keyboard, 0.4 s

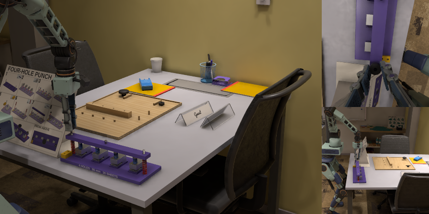R -337 629 1581, 0 100 1, -22 1 -98, 25. Base. Camera 762, -1 34 94, 100 2 0

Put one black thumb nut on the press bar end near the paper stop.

> d1 f8 s1 x10
